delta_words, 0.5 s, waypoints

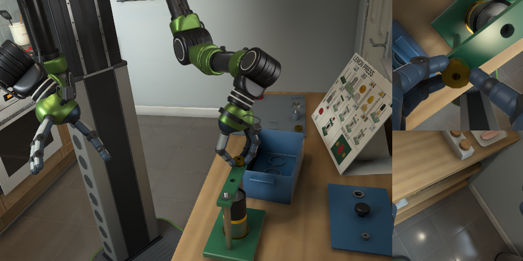R -287 374 621, 29 71 -64, -68 -32 -66, 126, tips 0 -75 146, 12 74 147, -12 74 147. L 60 504 775, 1 100 -1, -90 0 -44, 20, tips 0 19 144, 12 -17 145, -12 -18 146. Base. Camera 707, -4 47 88, 100 9 0

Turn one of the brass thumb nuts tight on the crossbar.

R right 0i500500500m500500500 L right 1 up 1 near 1 ccw 24 open 5t500503500i500498500m500497500 B500500500
